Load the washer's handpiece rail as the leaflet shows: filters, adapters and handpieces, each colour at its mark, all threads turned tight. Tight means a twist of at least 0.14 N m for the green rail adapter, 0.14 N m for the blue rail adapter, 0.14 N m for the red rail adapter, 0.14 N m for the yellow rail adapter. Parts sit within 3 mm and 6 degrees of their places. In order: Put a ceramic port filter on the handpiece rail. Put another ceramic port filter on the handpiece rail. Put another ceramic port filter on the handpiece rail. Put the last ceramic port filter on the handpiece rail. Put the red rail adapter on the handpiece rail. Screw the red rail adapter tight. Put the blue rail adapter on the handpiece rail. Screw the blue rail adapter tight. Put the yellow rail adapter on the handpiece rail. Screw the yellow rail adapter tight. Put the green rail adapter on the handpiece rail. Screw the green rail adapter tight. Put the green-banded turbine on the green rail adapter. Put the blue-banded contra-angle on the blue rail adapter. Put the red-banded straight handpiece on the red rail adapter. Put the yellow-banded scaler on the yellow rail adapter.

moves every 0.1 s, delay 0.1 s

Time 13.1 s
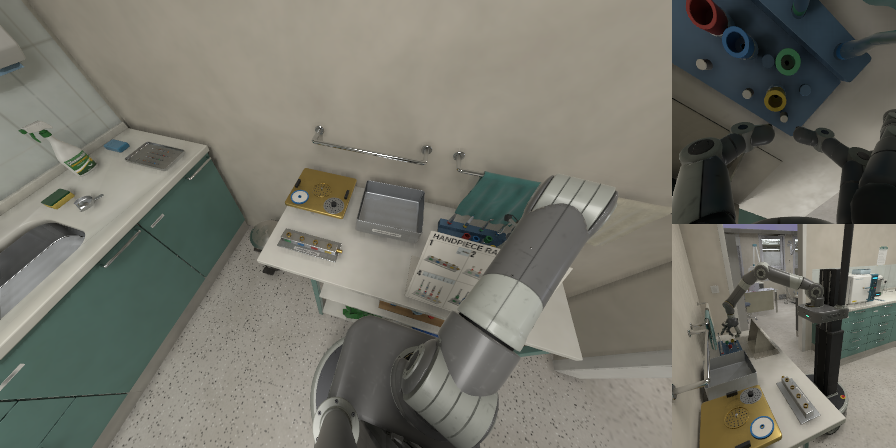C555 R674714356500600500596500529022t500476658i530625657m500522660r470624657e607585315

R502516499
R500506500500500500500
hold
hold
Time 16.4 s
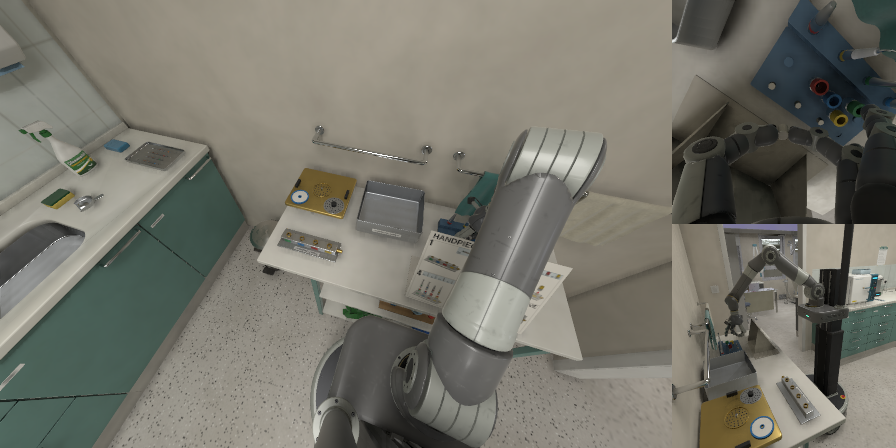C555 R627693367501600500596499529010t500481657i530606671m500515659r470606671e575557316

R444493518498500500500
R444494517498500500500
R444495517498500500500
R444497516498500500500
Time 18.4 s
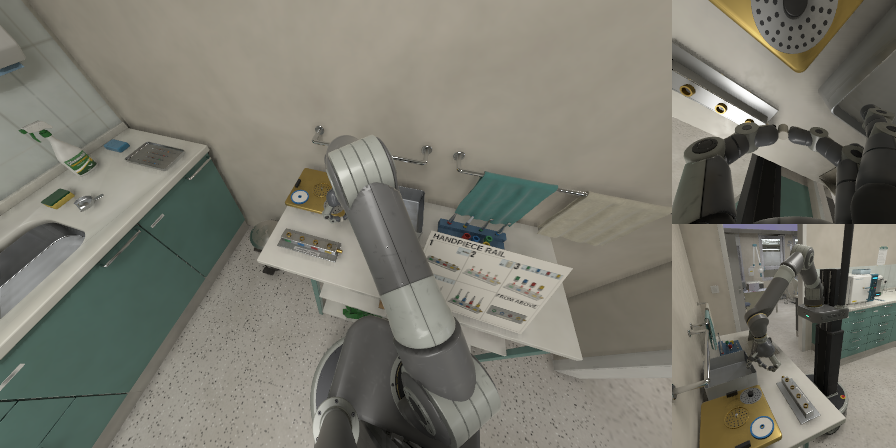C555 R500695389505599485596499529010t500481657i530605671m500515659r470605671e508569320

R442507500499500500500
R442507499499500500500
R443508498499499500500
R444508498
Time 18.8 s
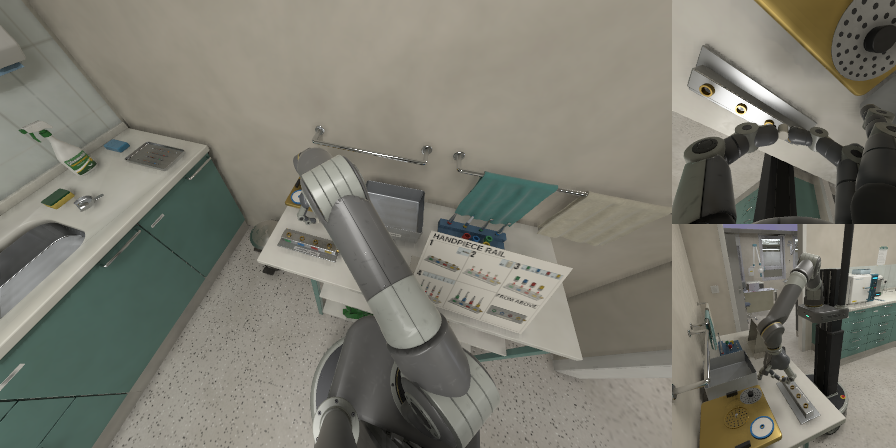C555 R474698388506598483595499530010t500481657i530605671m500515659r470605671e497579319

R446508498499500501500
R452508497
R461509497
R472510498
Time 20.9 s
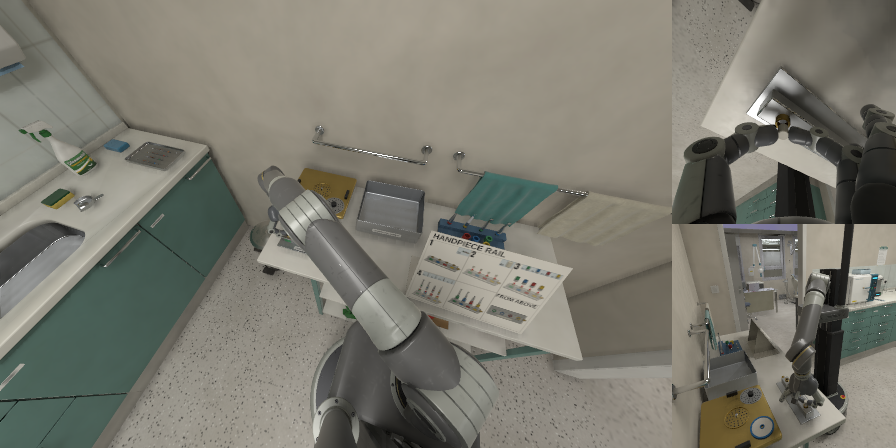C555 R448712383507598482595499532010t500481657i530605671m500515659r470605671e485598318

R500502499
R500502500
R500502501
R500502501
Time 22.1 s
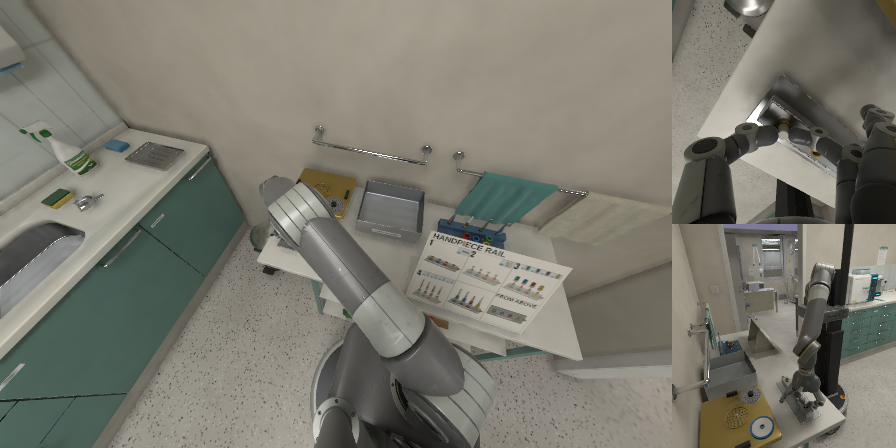C555 R448714383500600500595500531010t500481657i530605671m500515659r470605671e484586312

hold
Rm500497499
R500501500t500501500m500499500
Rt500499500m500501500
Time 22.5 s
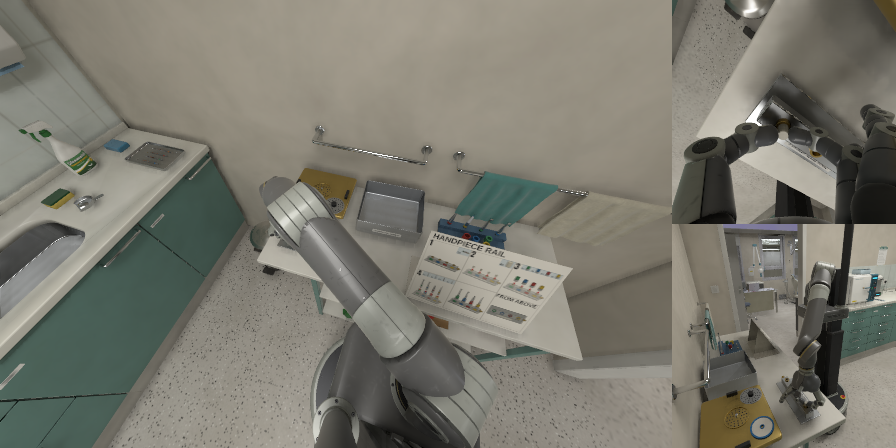C555 R448714383501600500595500532010t500481657i530605671m500515660r470605671e484586312

R500500500t500497500m500502500
Rt500496500m500504500
Rt500495500m500504500
R500498500t500497500m500504500
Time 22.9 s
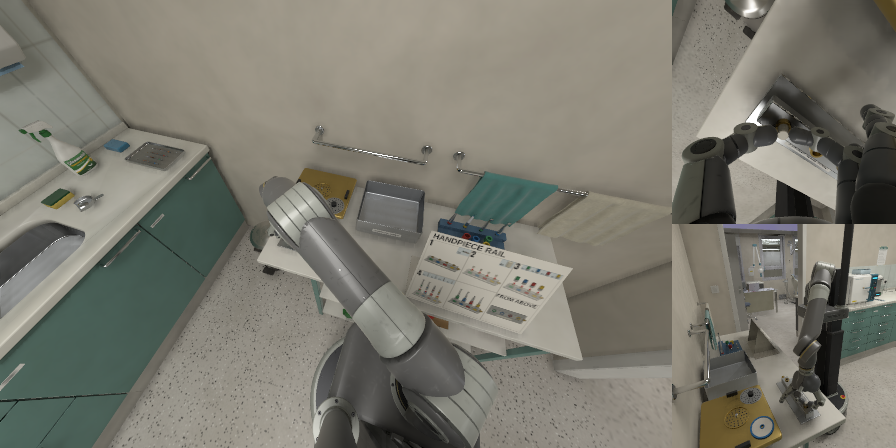C555 R448714383501600500595499532015t500479657i530605671m500517659r470605671e484586312

R500495500i500505497m500504500r500505497
R502487500i500512492r500512492
R506479500t500500501i500514490r500514490
R518475500500501500500i500513491m500500501r500513491
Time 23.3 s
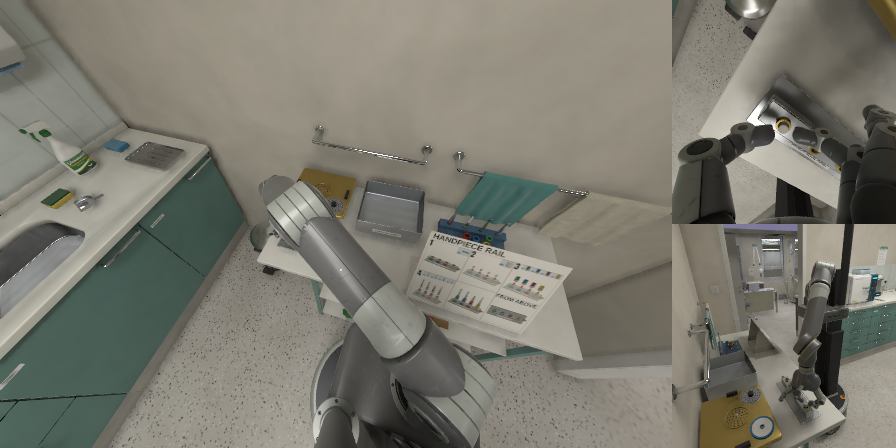C555 R448710383501600500595499532022t500476657i530613666m500521659r470613666e485582311

R531475501500503500500i500509493r500509493
R544477502500505500500
R551479503499506500500
R554483502499506500500
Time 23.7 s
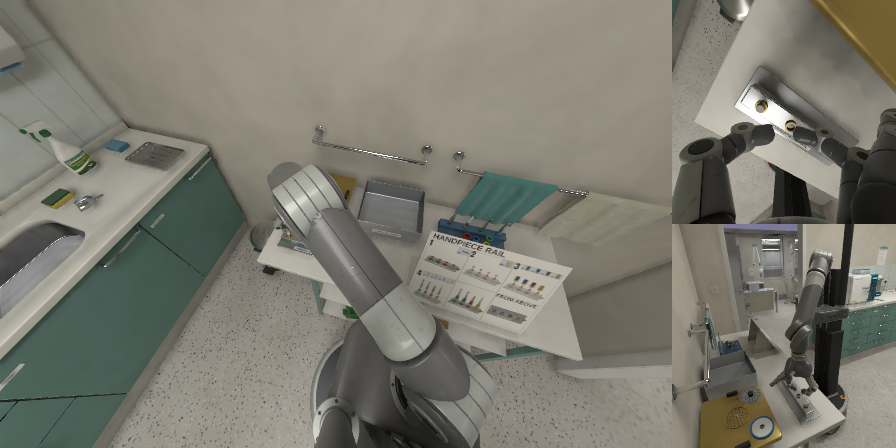C555 R463700383500600501596500526022t500476658i530623658m500521660r470623658e493569310

R555485502500506499500i500501499r500501499
R555487502499507499500
R555489502499507500500
R557491502500508500500
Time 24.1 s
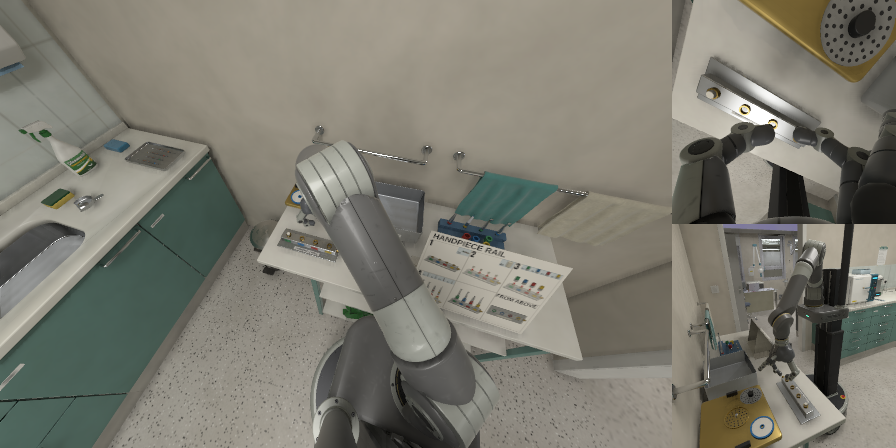C555 R487693384500600500599500517021t500476658i530624657m500521660r470624657e504559310

R557492501500508499500
R557493500499508499500
R557495500499509500500
R557496500500509500500
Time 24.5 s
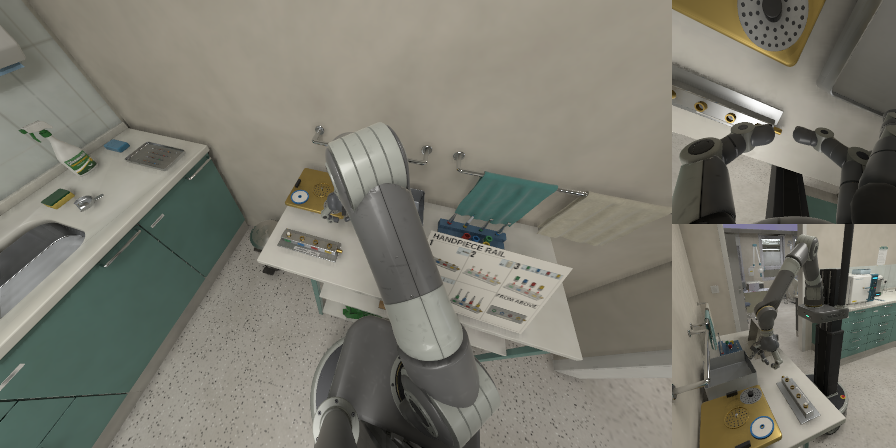C555 R513690385500600500600500504021t500476658i530624657m500521660r470624657e515554312

R558497500500508500500
R557498499500509499500
R557499499500509499500
R556500497500509500500e520500506
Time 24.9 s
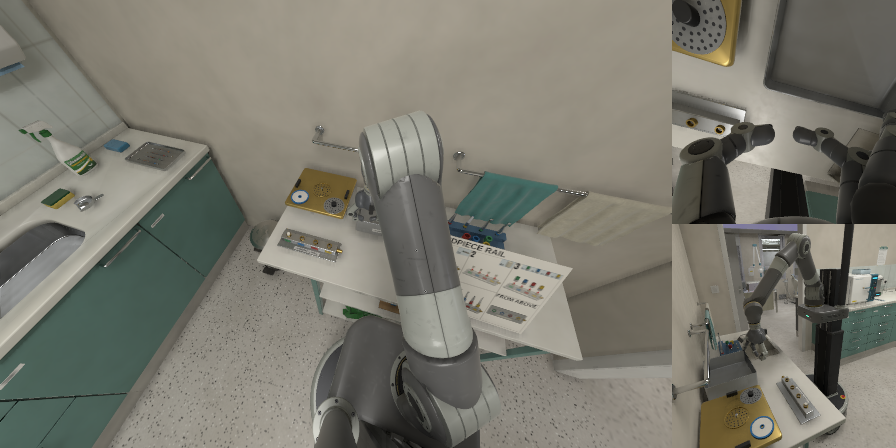C555 R538689384500600500600500491021t500476658i530624657m500521660r470624657e526552314

R557501497500509500500
R557502497500509500500
R557503496500509500500
R557504495500509499500
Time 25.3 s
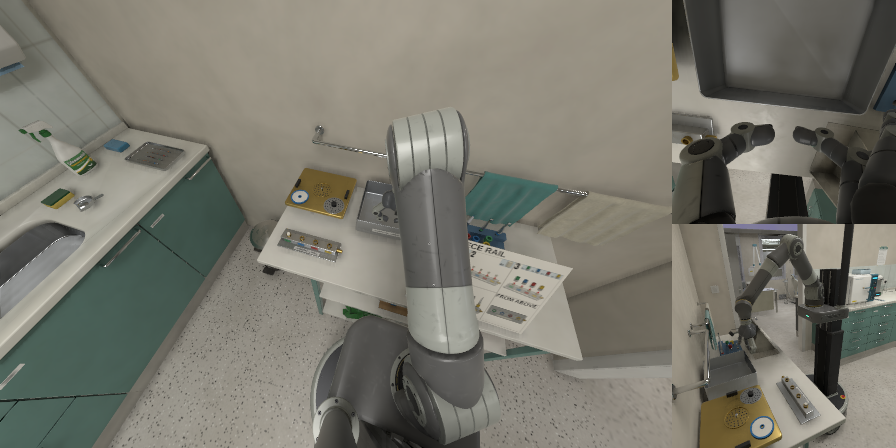C555 R563690383500600500597500477021t500476658i530624657m500521660r470624657e536553317

R556505494500509499500
R556506493500508500500
R556507493500508500500
R556509492500508500500
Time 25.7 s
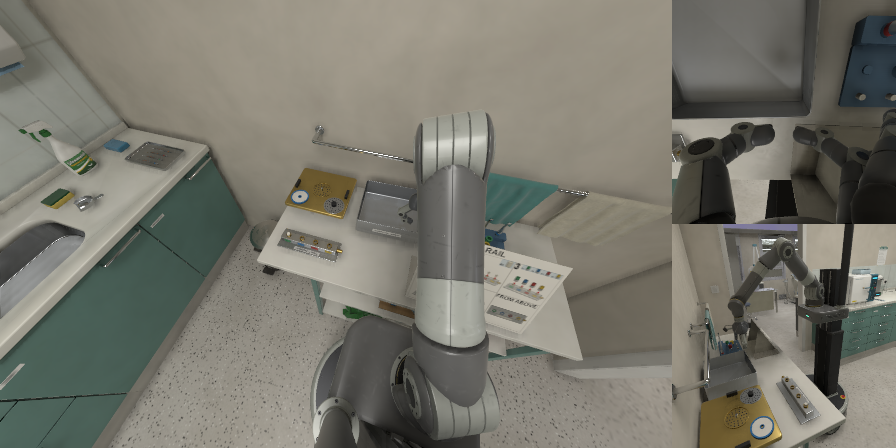C555 R588692380500600500594500465021t500476658i530624657m500521660r470624657e548557321

R555510491500508499500
R555511489501508499500
R555511488501507500500
R554513487500507500500
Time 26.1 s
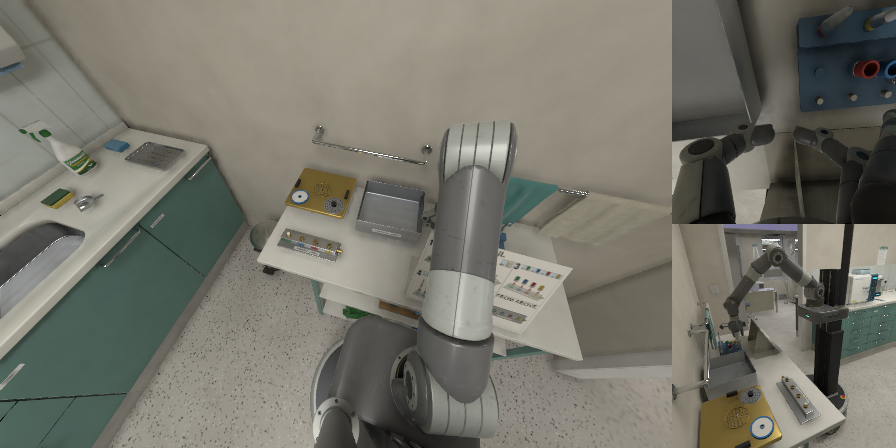C555 R612697376500600500589500454021t500476658i530624657m500521660r470624657e562563324

R553515487500507499500
R552516486501506499500
R551517484501505500500
R548519482500504500500
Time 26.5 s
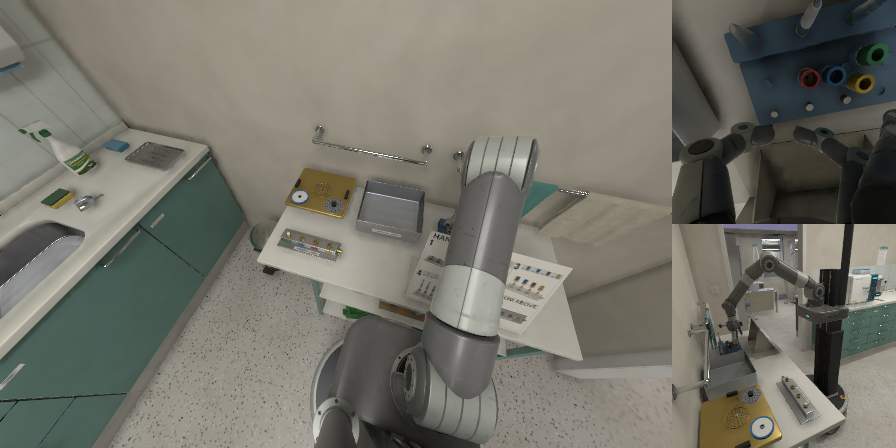C555 R635703370500600500584500445021t500476658i530624657m500521660r470624657e577571325

R544520483500503499500
R537519485
R529517487
R519516491
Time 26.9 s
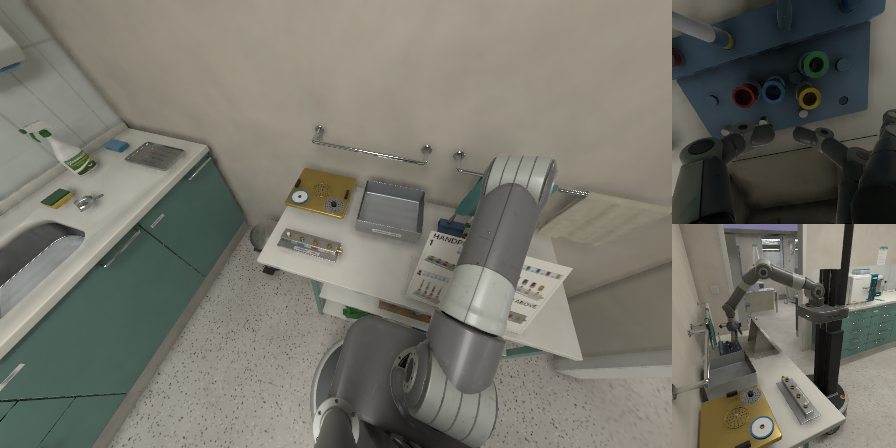C555 R652711364500600499582500442021t500476658i530624657m500521660r470624657e587578325

R511515494
R505509497
hold
hold
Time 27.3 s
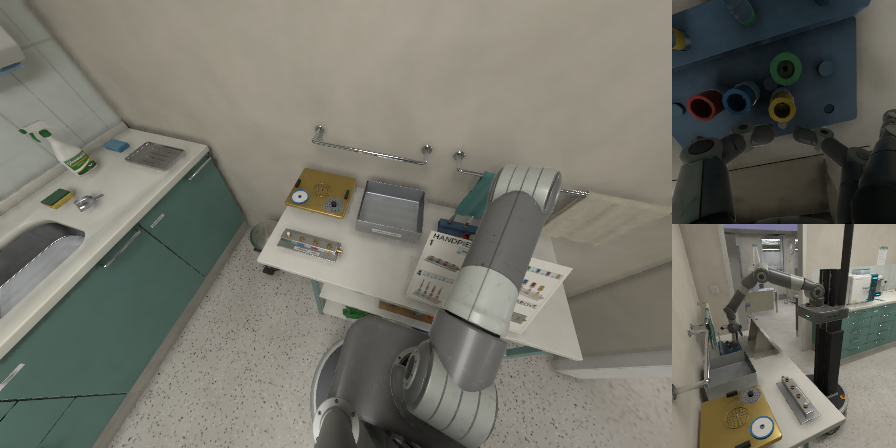C555 R658717361500600500582499443021t500476658i530624657m500521660r470624657e592583325

hold
R500505501
R500510501
R500512500
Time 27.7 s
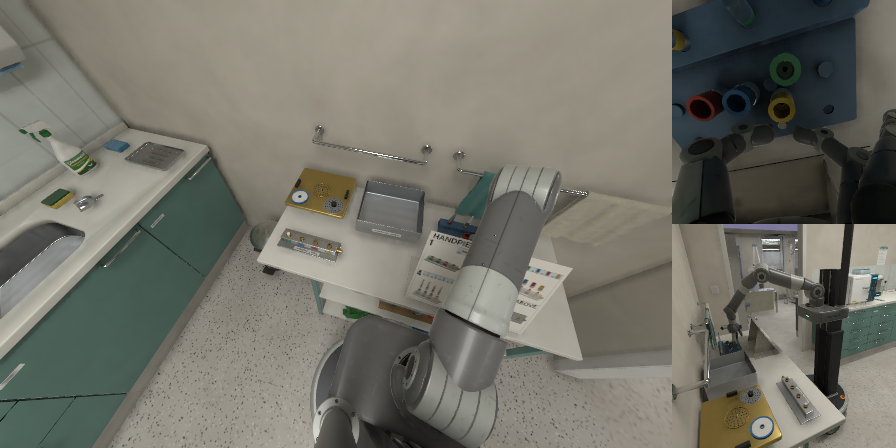C555 R658718361501600500582499442021t500476658i530624657m500521660r470624657e593585325

R500509500
R500506500
R500504500
hold
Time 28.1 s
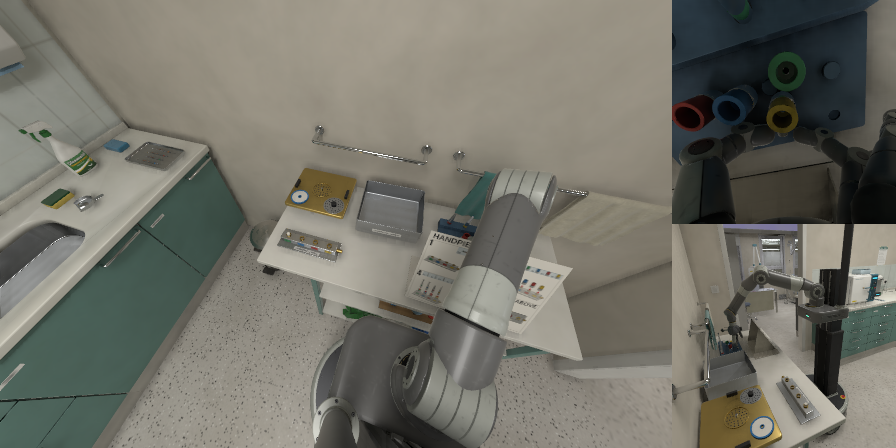C555 R658722361501600500582499442021t500476658i530624657m500521660r470624657e593587326

hold
hold
R500501500t500505500m500495500
R500503500
Rm500495500
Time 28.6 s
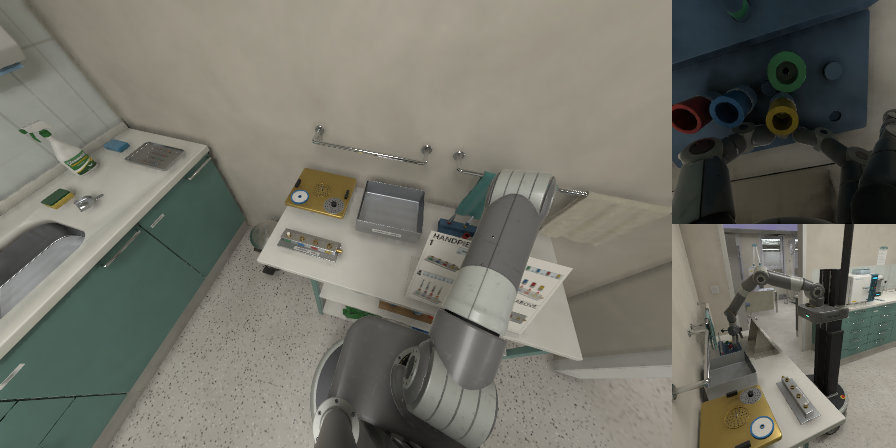C555 R658723361501600500582499442015t500479658i530624657m500518660r470624657e593588326

Rt500504500m500495500
hold
Rt500499499m500499499
R500499500t500500498i500497503m500496497r500497503
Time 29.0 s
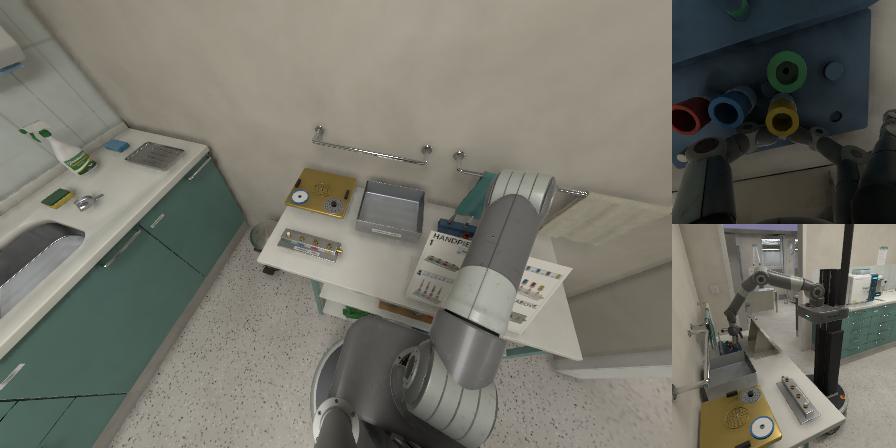C555 R658723361501600500582499442011t500481658i530624657m500515661r470624657e594588326

R499492500i500493506r500493506
R498481501t500502499i500493506r500493506
R491472504i500493506m500497499r500493506
R482468508i500493505r500493505
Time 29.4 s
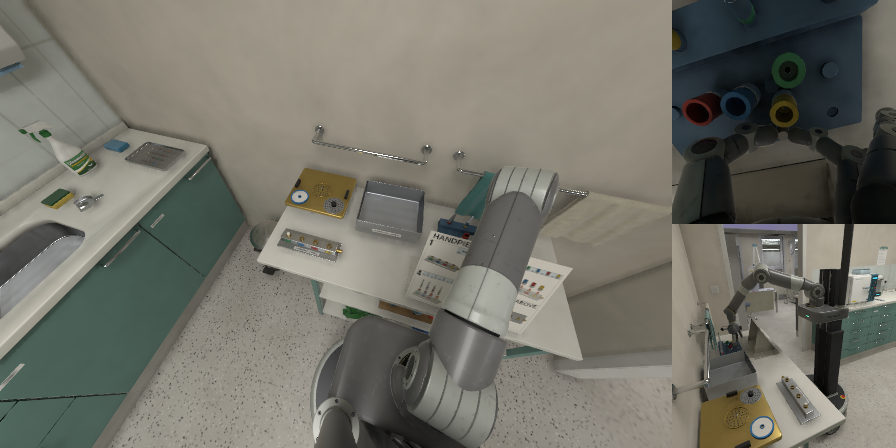C555 R657718362501600500582499442010t500481657i530618662m500514659r470618662e592585325

R470468513500499500500
R460470517500498501500i500497502r500497502
R453474518499497501500i500496503r500496503
R450477517498495501500i500495503r500495503
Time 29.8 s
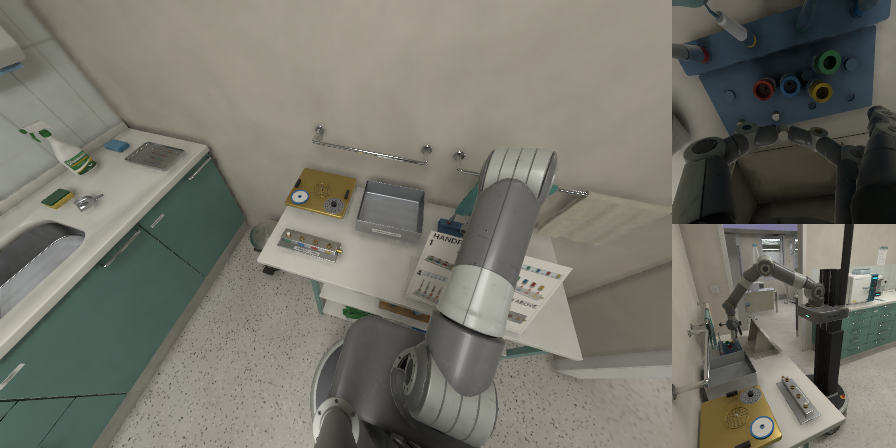C555 R640703369501600500583500445010t500481657i530612667m500514660r470612667e578570325

R448481517498493501500i500496502r500496502
R446483516498493501500
R445486515498492501500i500497501r500497501
R444488514498491501500
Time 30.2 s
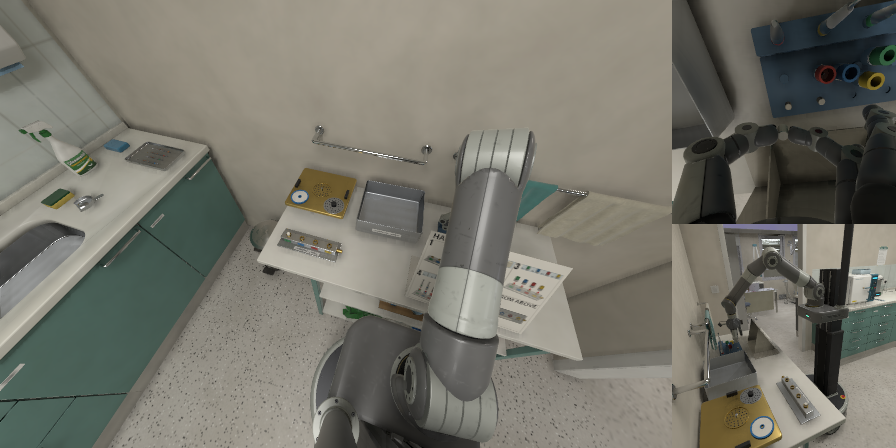C555 R616695376500600498589499454010t500481657i530607670m500514660r470607670e562562324

R443489513498491502500
R443491511497491502500
R444493510497491501500
R443494509498491501500
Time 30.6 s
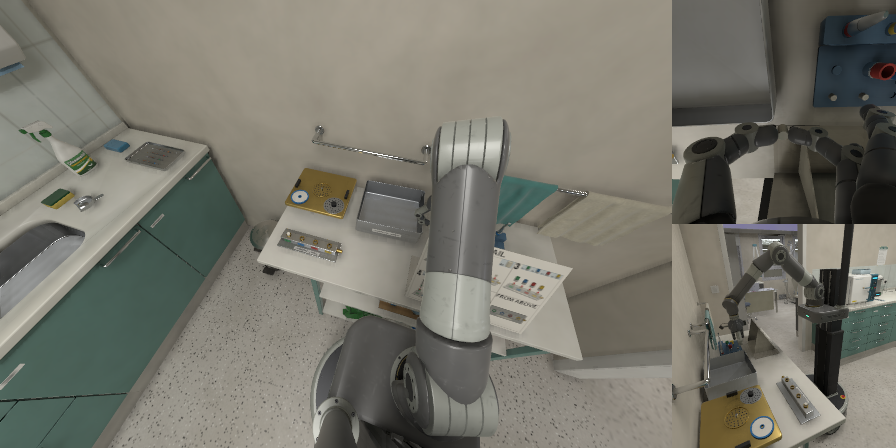C555 R591691381499600495594499467010t500481657i530605671m500514660r470605671e549558322

R442495508498490501500
R442496507498490501500
R442497506497490501500
R442498505497490501500
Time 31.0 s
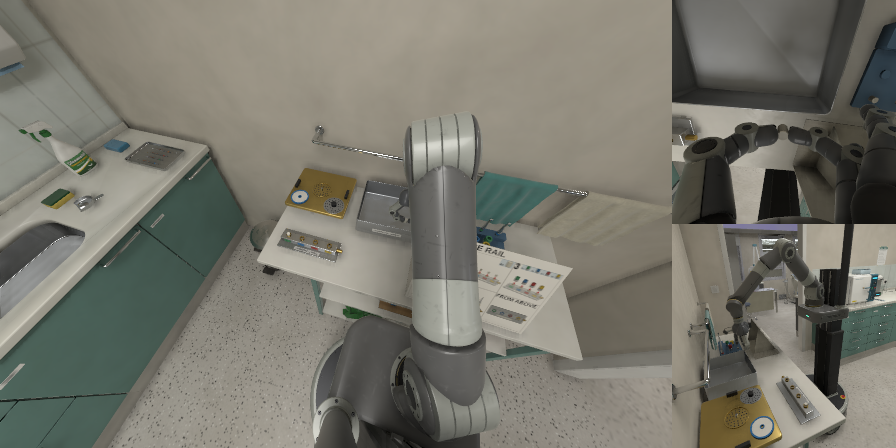C555 R569689383499600492598499480010t500481657i530605671m500514660r470605671e540556320

R442500504498490500500
R441501502498489500500
R441502501498489501500
R442503501498490501500
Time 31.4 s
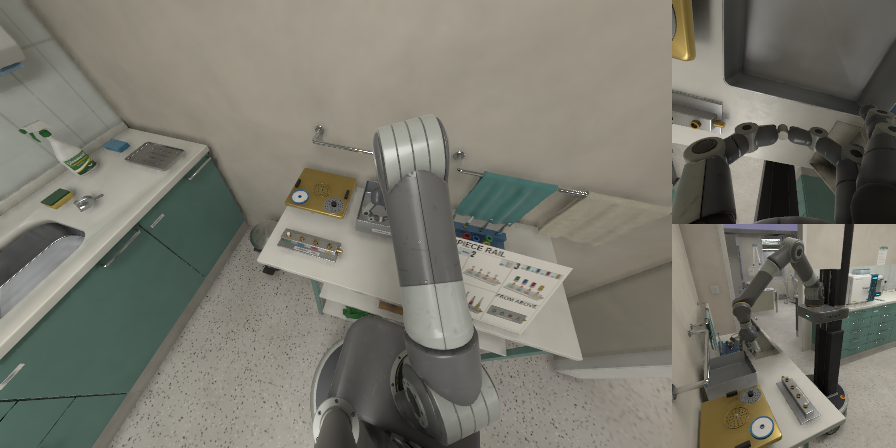C555 R540689385501599488600499498010t500481657i530605671m500514660r470605671e526557318

R442505500498491500500
R442506498497491500500
R442507498498491501500
R443508497498491501500
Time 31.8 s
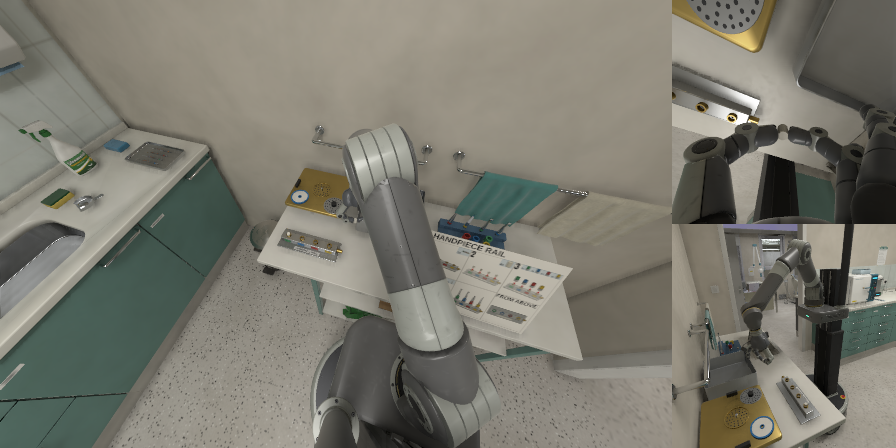C555 R514692384502599485599499512010t500481657i530605671m500514660r470605671e514561317

R443510496498491500500
R442511495499492500500
R443513494499493500500
R445515493499493500500
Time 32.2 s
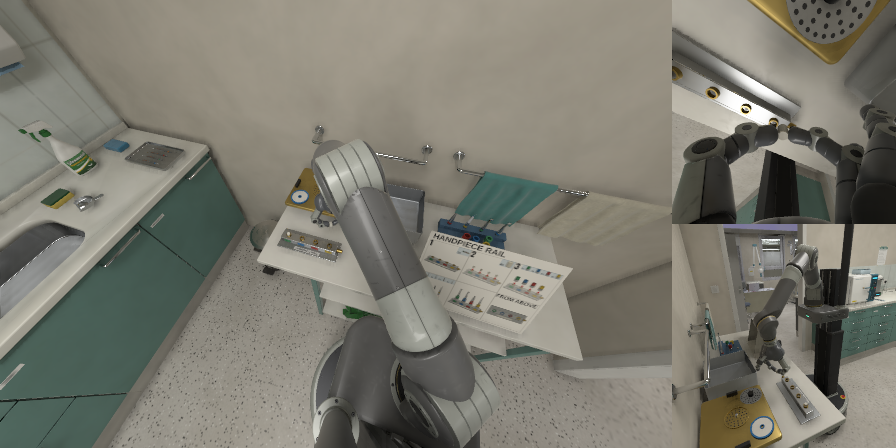C555 R492696382505598483597499523010t500481657i530605671m500514660r470605671e506567317

R448517492499493500500
R452518492499495500500
R461519493
R470520495500499501500
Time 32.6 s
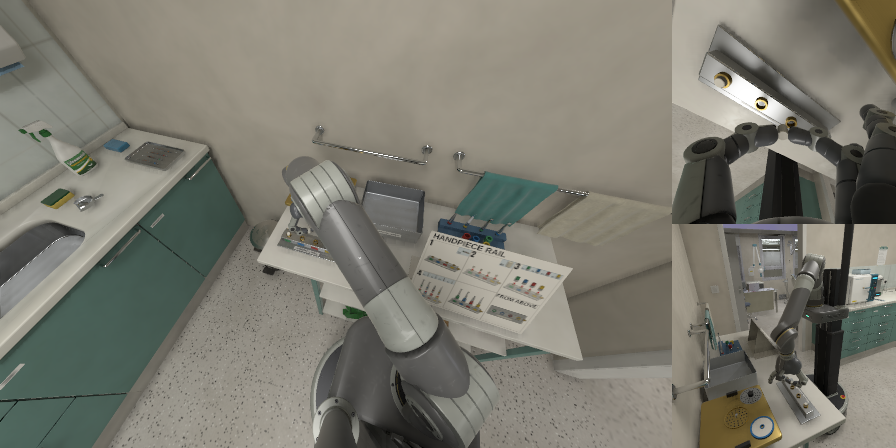C555 R468705378507598481595499531010t500481657i530605671m500514660r470605671e493579317

R482519497
R491516498
R497509499
R500503500
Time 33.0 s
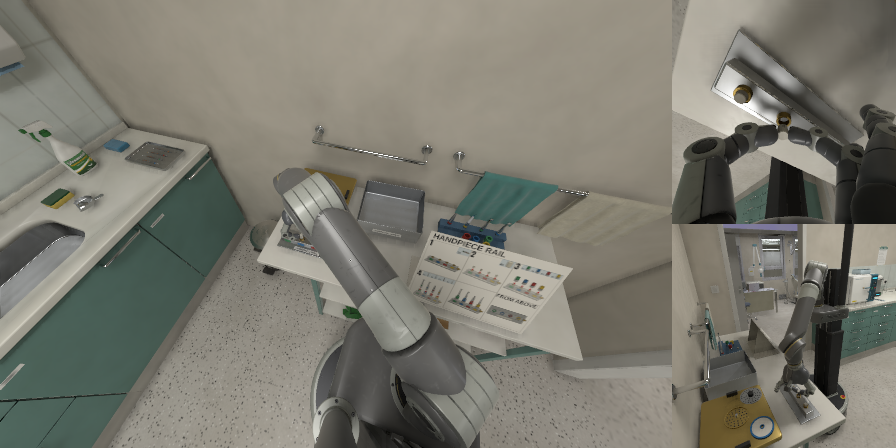C555 R463711377507598481595500532010t500481657i530605671m500514660r470605671e490585317

hold
hold
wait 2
R501501501
R501502502501499500500
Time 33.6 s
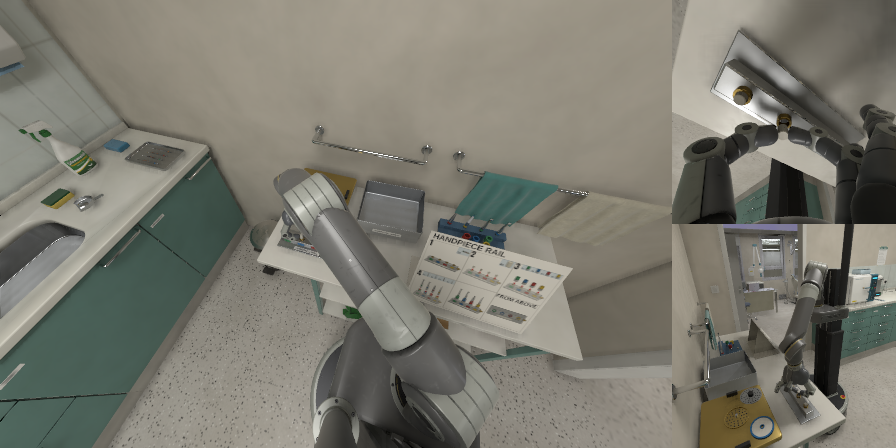C555 R463712378506598482595500532010t500481657i530605671m500514660r470605671e490585318

R501503502
R501502501500500500500
R500501501
R499501502501500500500
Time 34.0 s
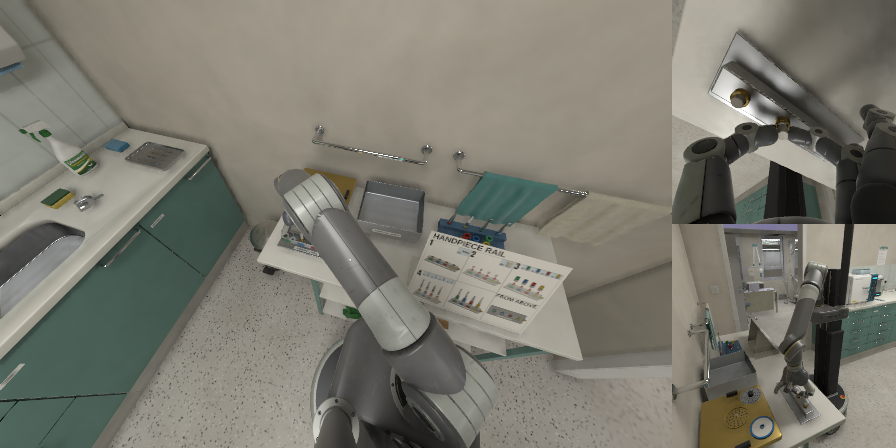C555 R463713378506598482595500532010t500481657i530605671m500514660r470605671e490586318

R499501500504500501500
R500501498508500503500
R501500498512500504500
R501500498513500504500
